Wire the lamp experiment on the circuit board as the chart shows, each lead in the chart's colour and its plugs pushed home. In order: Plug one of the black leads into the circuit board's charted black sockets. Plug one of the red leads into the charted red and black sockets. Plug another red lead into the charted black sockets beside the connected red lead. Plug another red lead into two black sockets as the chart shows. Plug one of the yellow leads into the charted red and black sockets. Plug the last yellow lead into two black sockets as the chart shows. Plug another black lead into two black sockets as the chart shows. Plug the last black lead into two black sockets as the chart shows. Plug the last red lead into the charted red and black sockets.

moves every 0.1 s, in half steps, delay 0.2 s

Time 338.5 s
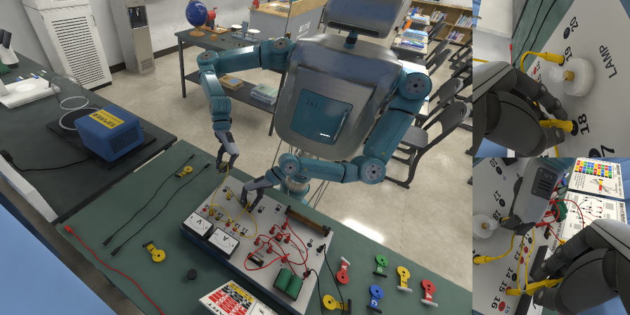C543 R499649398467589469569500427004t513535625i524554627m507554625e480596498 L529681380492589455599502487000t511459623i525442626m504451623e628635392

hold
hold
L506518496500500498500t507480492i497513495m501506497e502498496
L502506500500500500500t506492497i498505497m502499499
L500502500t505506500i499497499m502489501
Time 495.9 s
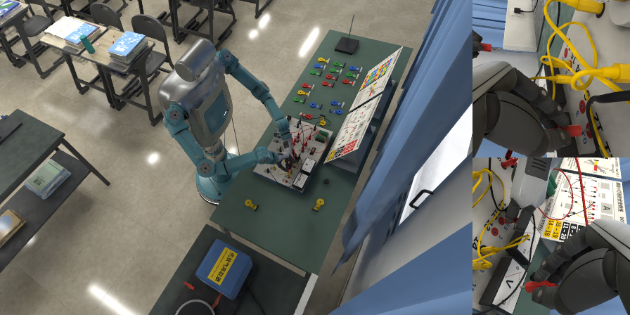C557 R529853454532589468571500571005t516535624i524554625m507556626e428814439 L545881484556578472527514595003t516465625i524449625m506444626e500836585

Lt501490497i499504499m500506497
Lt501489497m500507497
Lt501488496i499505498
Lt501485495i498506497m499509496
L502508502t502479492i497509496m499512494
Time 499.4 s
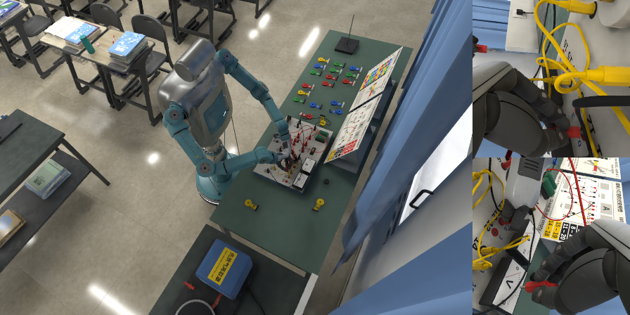C557 R528853454532589468571500571005t516535624i524554625m507556626e428814439 L544883484557576470527517595001t513464624i523453624m508443626e499837586

L500508502500500500500t504484494i499501498m498510495
L500502500t502497498i501491501m499500497
L500500500t501506500i501484502m500493499
L500498498t501507500i501486501m500492499
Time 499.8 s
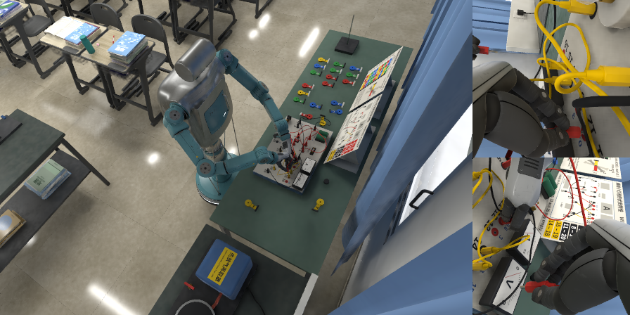C557 R529853454532589468571500571005t516535624i524554625m507556626e428814439 L544883484558576470528517595001t514464624i523452624m507443626e498837586

Lt501507501i500487501m499492501
L500498500i500495500m499497501
Lt500501500
Lm500501500
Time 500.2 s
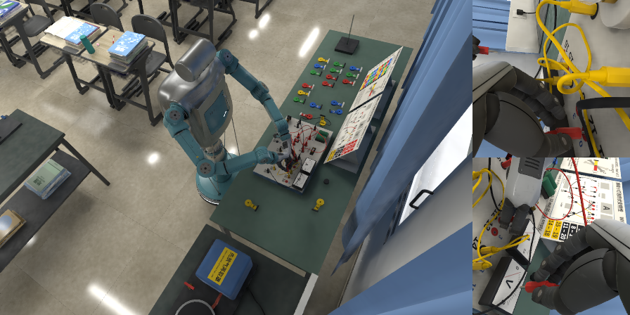C557 R529853454532589468571500571005t516535624i524554625m507556626e428814439 L544883484558576470528516595020t515471624i524436625m507435625e498837586

Li500501500
hold
L502498500506500505500
L504496498511500509500
L508492497520500516500
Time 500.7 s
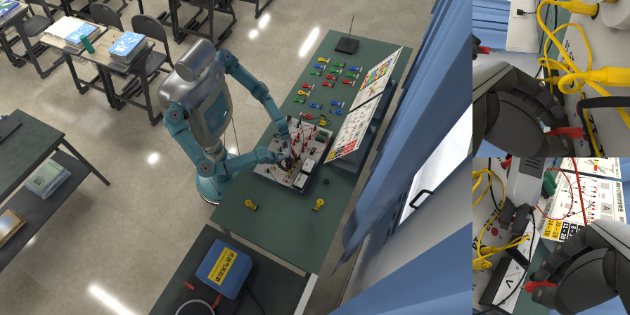C557 R529853454532589468571500571005t516535624i524554625m507556626e428814439 L544882484557577471527516595020t515471624i524436625m506435625e498837586

L510490497528500521500
L508488499524500517500
L504492500517500512500
hold
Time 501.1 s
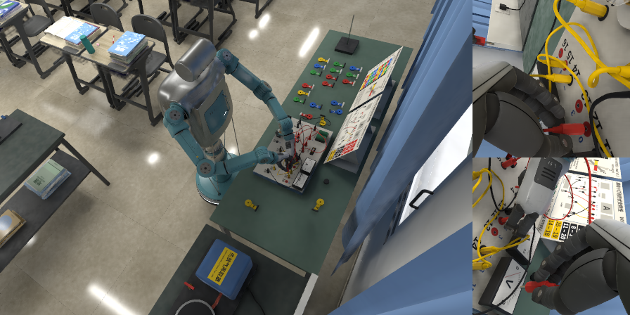C557 R529853454532589468571500571005t516535624i524554625m507556626e428814439 L546881484547587483526504596020t515471624i524436625m506435625e503831581

L502498498502500502500
hold
L500500500
hold
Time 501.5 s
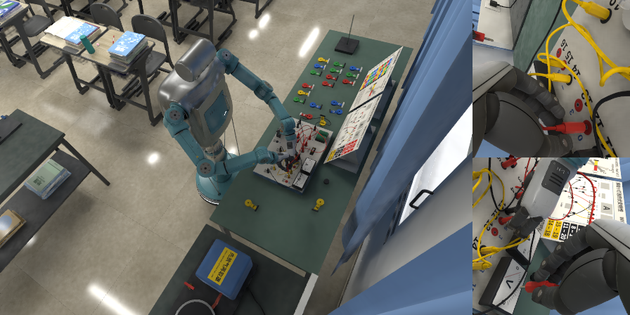C557 R529853454532589468571500571005t516535624i524554625m507556626e428814439 L546880484544589488526500597020t515471624i524436625m506435625e504828577

hold
L498508502i500502500m500501500
L498514502t500496500i500505500m500505500
L498514502i500505500
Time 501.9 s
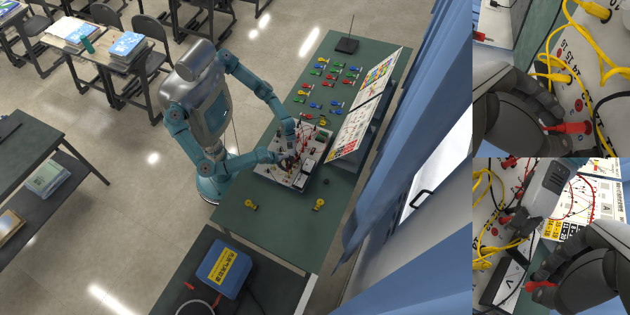C557 R529853454532589468571500571005t516535624i524554625m507556626e428814439 L546880484544589488526500597020t515471624i524436625m506435625e504828577

L498508502i500506500m500505500
Lt500496500i500506500m500506500
L500502500i500506500m500506500
Lt500497501i500506500m500506500
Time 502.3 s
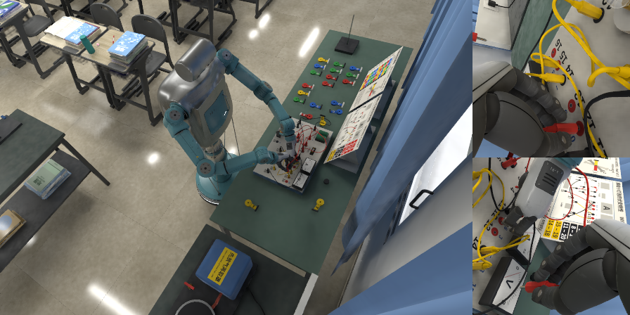C557 R529853454532589468571500571005t516535624i524554625m507556626e428814439 L545883485544589488526500597011t515467624i524442626m506440626e504829577

Lt500501500i500506499m500500499
Lt500496499i499503499m500504498
Lt501487496i498507497m499508496
Lt502480494i497509497m499512496
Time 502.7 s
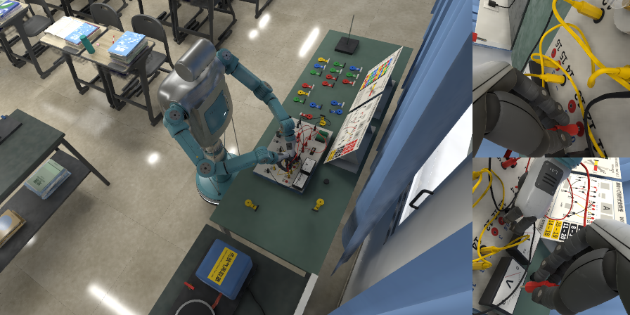C557 R529853454532589468571500571005t516535624i524554625m507556626e428814439 L545883485544589488526500597007t515467625i525448626m507443626e504829577

Lt501484495i498508497m499510496
hold
hold
hold
